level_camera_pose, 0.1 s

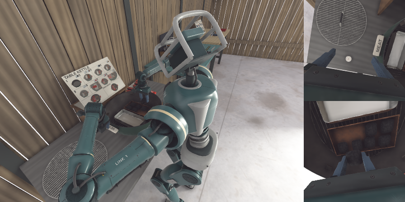R -102 641 852, 1 100 0, -87 1 50, 43. L -319 555 459, -26 95 16, 53 0 85, 110. Base. Camera 856, -4 61 79, 100 7 0
R474660463501600500413501550043 L420639365474595516553500585110 B500500500

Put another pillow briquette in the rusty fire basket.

R467667456500600500415500553033
